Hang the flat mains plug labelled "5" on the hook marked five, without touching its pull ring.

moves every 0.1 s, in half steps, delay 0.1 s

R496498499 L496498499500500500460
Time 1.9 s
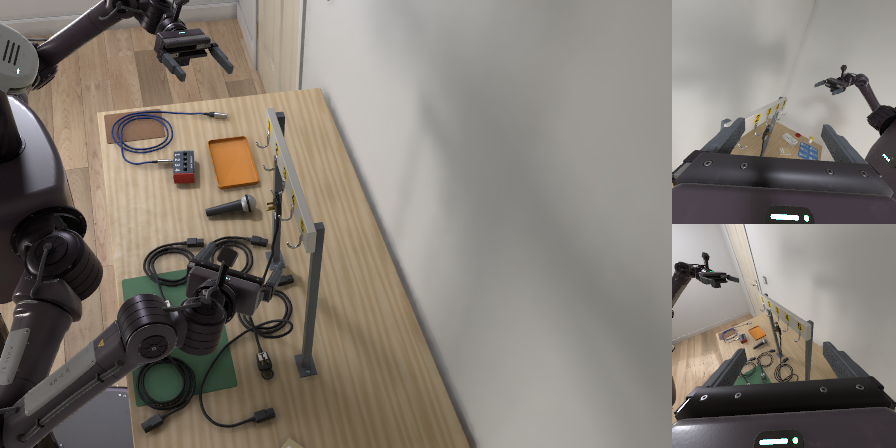C548 R480744449523538590596504474110e397757367 L449746574561509421425477439110e341774607

L499506492502496500460
L504518482504490501460
L510530467508482503500
L516542456511474506469
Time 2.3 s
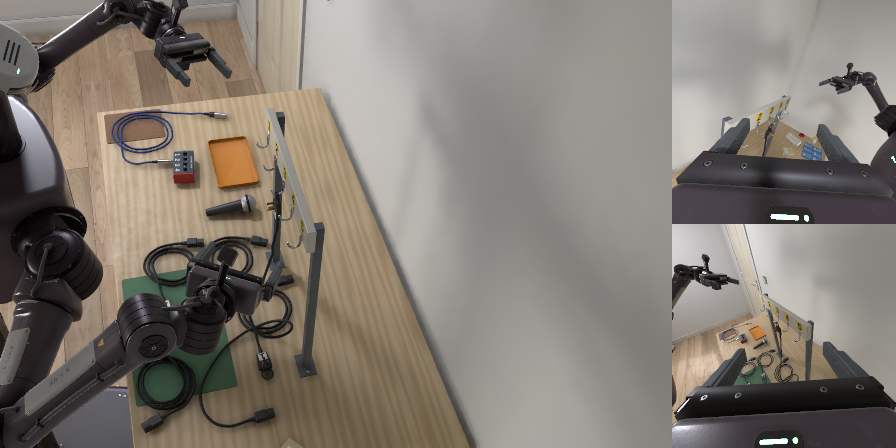C548 R480744449523538590596504474110e397757367 L450749571565512425428478434089e339776606

R498500498 L519550450511468506500
L519554446511466508500
L522556444513466508500
L522556444513466510500
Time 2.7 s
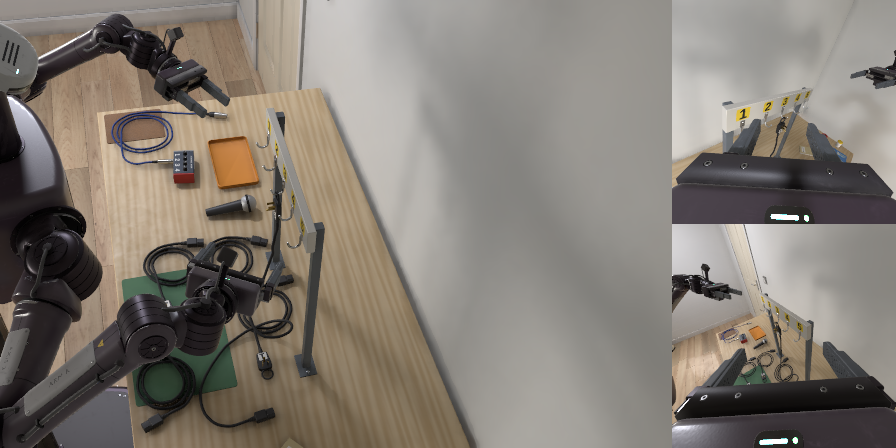C548 R480744449523538590596504474110e397757367 L455760560580522444447481417065e334781602

L521556446511464510500
L521558446511464512500
L521558446511466512500
L521556446509466511500
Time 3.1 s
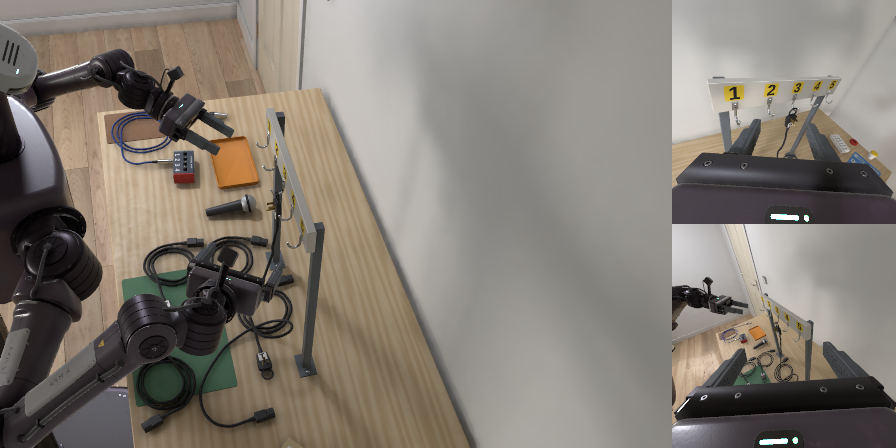C548 R480745449523538590596504474110e397757367 L461774548589532469473485405065e339787600

L521556446508466513500
L521556448508464515500
L523558449506464515500e586542445
L523558447504466515500
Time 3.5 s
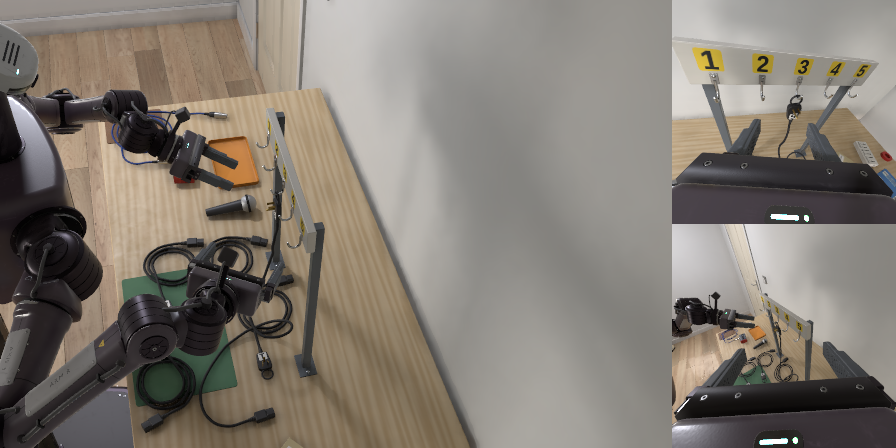C548 R480745449523538590596504474110e397757367 L466786535590543495500489401065e357796592

L527556451504466515500
L532552458504468515500
L534540474503478510500
L535518493501490504500
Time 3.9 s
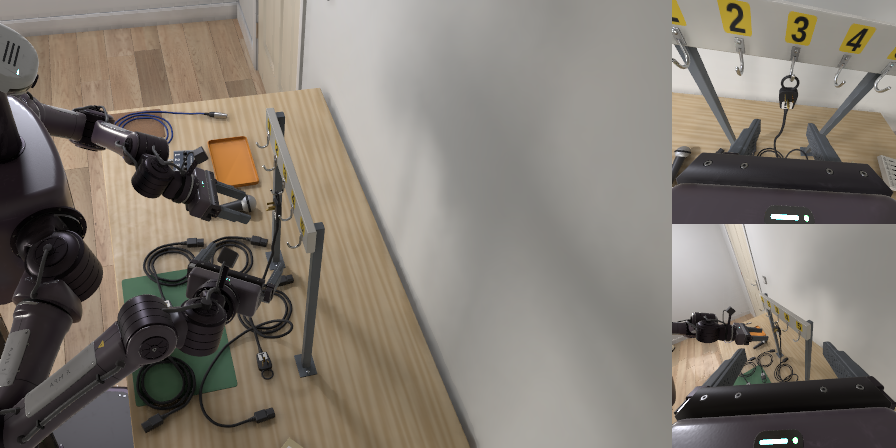C548 R480745449523538590596504474110e397757367 L474799525583553518525493403065e376798583

L525504505
hold
L497498504498500500500
hold
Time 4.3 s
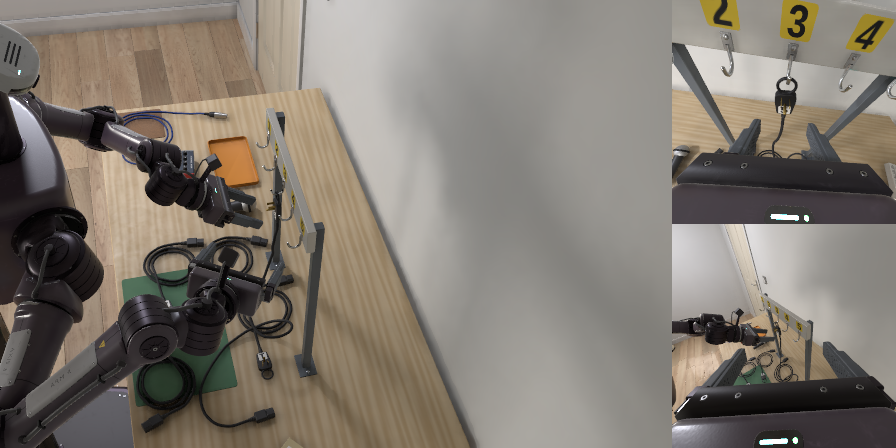C548 R480745449523538590596504474110e397757367 L479800525582553520528494404065e382796581

hold
L506500501
L519502507
L529504512500498498500
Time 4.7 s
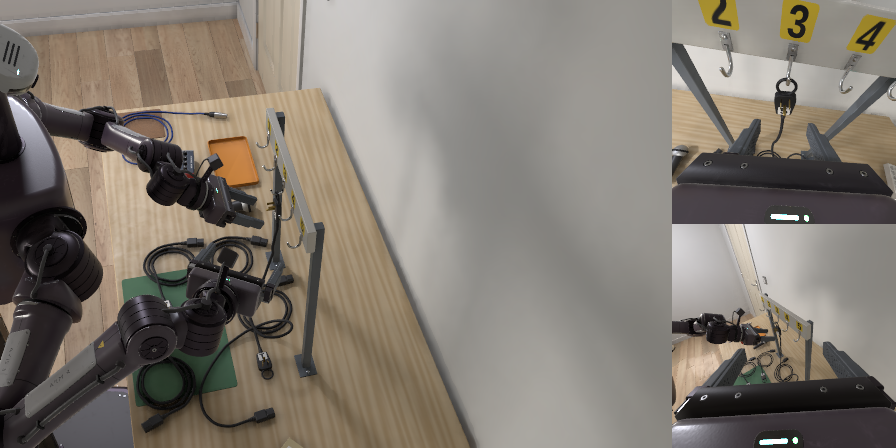C548 R480745449523537590596504474110e397757367 L480800525582553520528494404065e382796580

L531504512
L533504512
L533504509502500500500
L529504508
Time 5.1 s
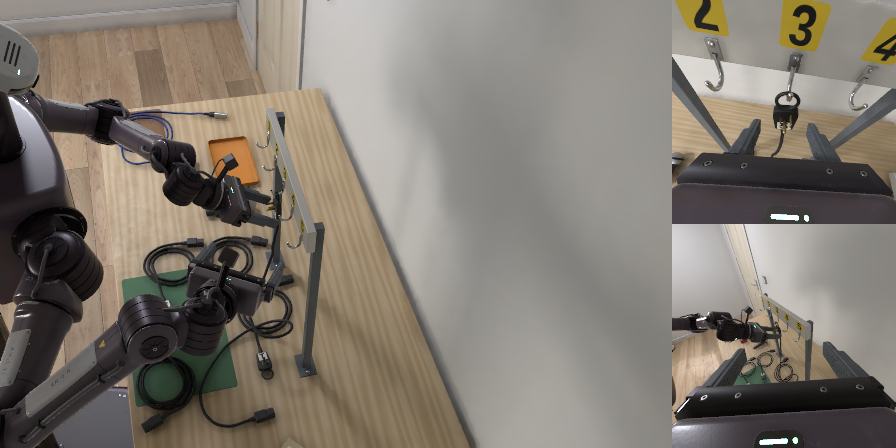C548 R480745449523538590596504474110e397757367 L488802528582553521529494404065e386791582

L527504508
L517502508
L505498505
hold
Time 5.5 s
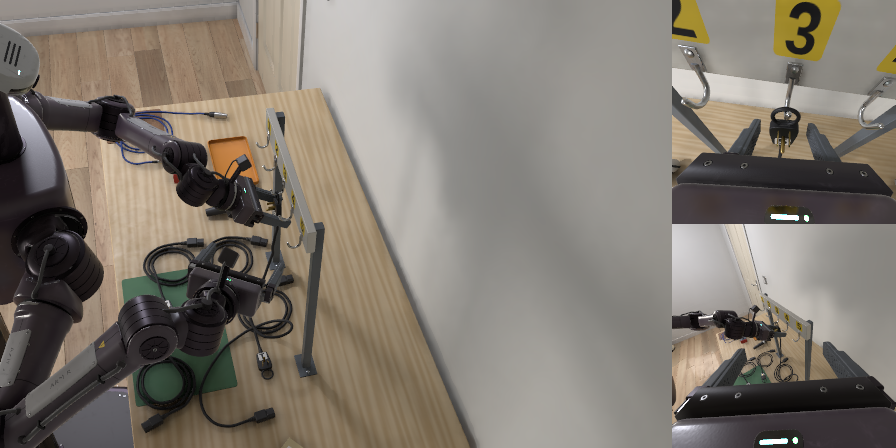C548 R480745449523538590596504474110e397757367 L494803529582553522529495404065e390788582

L496498501500498498500
hold
L496498501500500500500
hold
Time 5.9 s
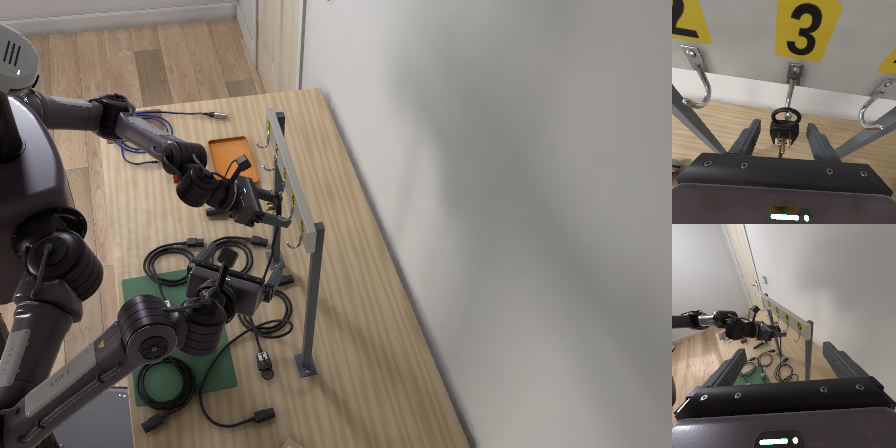C548 R480745449523537590596504474110e397757367 L494803529582552522529495405065e390788582

R496498501 L498498500500500500460
L498498500500500500460
L496498501500500500460
L496498501500500500460
